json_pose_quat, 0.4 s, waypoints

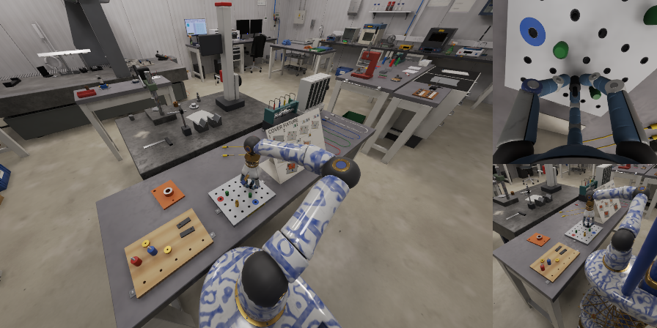R 411 -251 40, 1 1 -100, 100 -4 1, 18, tips 0 -17 146, 14 9 146, -15 9 146. Base. Camera 5 100 686, 57 -45 -68, -62 -79 0
{"arm": {"position": [0.411, -0.251, 0.040], "rotation": [0.001, -0.720, -0.694, -0.005], "gripper": 0.018, "thumb": [0.000, -0.017, 0.146], "index": [0.014, 0.009, 0.146], "middle": [-0.015, 0.009, 0.146]}, "base": [0.000, 0.000, 0.000]}

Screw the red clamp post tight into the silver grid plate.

{"arm": {"gripper": 0.046, "thumb": [0.000, -0.031, 0.146], "index": [0.027, 0.015, 0.146], "middle": [-0.027, 0.016, 0.146]}}
